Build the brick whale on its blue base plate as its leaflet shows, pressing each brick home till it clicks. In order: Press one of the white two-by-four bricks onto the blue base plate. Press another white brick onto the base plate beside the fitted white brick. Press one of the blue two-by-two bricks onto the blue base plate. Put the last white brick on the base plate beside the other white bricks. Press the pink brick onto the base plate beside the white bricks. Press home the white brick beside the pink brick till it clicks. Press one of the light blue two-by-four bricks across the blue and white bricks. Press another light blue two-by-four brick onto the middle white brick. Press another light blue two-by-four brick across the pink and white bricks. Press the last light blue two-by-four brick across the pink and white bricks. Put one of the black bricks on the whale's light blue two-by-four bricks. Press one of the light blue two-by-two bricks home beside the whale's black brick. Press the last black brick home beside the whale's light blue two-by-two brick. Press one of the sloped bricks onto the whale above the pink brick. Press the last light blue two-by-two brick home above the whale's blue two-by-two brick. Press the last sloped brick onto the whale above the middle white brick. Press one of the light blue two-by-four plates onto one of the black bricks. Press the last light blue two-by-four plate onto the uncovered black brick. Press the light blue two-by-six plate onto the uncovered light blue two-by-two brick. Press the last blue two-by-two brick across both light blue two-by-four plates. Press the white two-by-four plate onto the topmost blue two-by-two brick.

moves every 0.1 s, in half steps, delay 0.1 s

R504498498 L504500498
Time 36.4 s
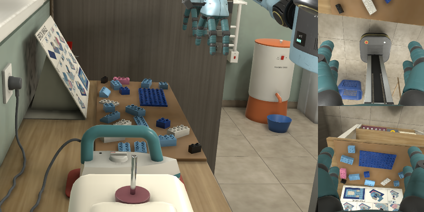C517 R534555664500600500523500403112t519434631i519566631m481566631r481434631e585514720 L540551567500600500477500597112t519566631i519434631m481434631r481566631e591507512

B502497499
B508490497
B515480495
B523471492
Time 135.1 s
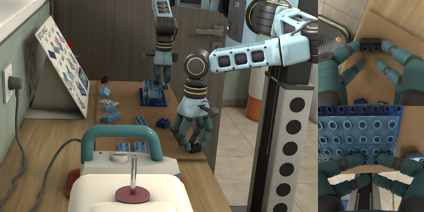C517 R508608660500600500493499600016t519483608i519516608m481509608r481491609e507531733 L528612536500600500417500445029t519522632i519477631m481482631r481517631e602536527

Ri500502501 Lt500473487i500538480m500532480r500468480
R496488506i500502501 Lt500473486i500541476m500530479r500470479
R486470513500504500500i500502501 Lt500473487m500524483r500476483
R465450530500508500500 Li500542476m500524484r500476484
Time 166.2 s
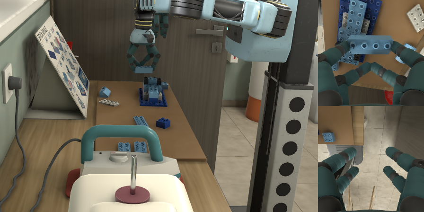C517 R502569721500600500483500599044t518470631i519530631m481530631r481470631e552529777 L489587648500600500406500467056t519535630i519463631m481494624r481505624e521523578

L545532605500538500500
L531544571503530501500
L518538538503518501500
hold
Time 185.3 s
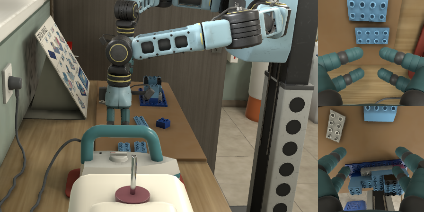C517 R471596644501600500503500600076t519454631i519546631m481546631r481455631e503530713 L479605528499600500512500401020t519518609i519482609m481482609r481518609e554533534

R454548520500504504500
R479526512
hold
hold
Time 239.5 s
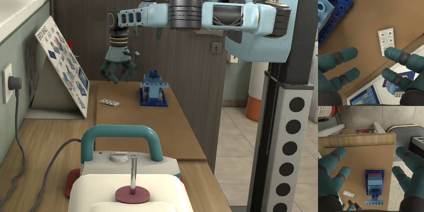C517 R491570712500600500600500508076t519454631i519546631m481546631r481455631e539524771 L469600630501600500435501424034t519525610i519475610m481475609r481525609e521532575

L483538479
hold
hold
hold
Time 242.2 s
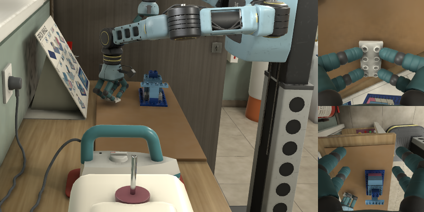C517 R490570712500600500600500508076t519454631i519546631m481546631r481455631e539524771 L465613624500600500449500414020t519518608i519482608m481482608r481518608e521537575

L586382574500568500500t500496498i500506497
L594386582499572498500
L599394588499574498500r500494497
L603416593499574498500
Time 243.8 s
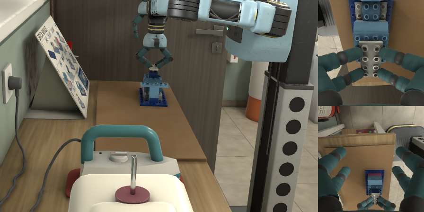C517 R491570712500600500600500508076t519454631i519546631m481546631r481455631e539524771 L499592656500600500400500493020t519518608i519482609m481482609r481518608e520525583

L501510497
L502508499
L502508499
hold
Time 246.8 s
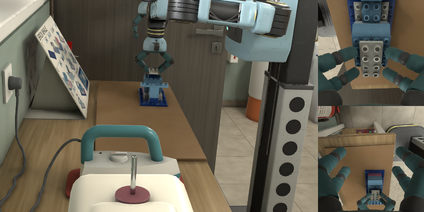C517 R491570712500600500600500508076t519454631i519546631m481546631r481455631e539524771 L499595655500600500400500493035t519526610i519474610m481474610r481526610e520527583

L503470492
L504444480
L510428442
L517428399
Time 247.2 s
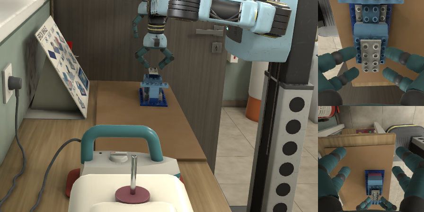C517 R491570712500600500600500508076t519454631i519546631m481546631r481455631e539524771 L500590654500600500400500493036t519526610i519474611m481474610r481526610e520525581

L519436363
L522446346e567476366
L524456340e582484369
L523462343e590494378
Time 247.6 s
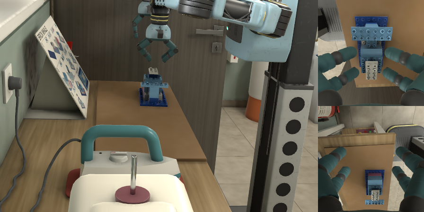C517 R491570712500600500600500508076t519454631i519546631m481546631r481455631e539524771 L502580632499600501400499493036t519526610i519474611m481474610r481526610e527520563

L521470362e588500396
L518476388
L513486430
L507492463
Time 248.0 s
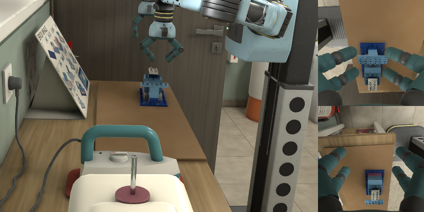C517 R491570712500600500600500508076t519454631i519546631m481546631r481455631e539524771 L505575611499600501400499493036t519526610i519474611m481474610r481526610e542519545

hold
hold
hold
hold
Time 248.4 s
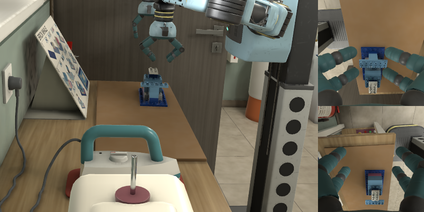C517 R491570712500600500600500508076t519454631i519546631m481546631r481455631e539524771 L505574608500600500400500493036t519526610i519474611m481474610r481526610e545520542

hold
hold
hold
hold
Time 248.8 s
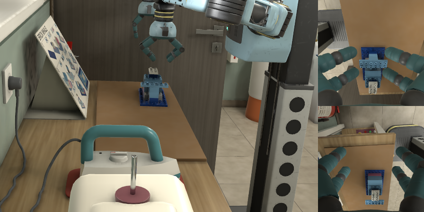C517 R491570712500600500600500508076t519454631i519546631m481546631r481455631e539524771 L505574608500600500400500493036t519526610i519474611m481474610r481526610e544520542

hold
hold
hold
hold
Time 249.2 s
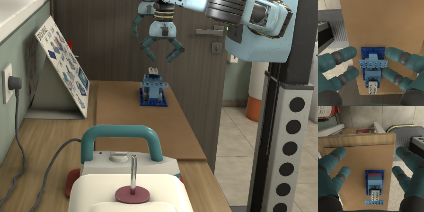C517 R491570712500600500600500508076t519454631i519546631m481546631r481455631e539524771 L505574608500600500400500493036t519526610i519474611m481474610r481526610e544520542

done
